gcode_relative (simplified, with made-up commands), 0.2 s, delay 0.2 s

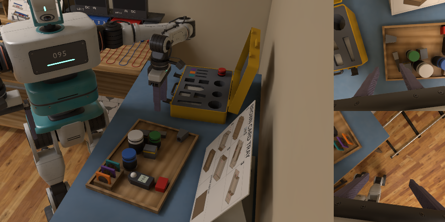R 372 -236 219, 0 0 -100, 0 -100 0, 128. L 329 317 153, 0 0 -100, 68 -73 -1, 64. Base. Camera 1299 -187 934, -70 38 -60, 48 88 0

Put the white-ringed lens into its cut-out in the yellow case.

T2 G91 G1 X20.7 Y-50.5 Z-1.6 A-0.3 B-0.1 C0.0 S68.1
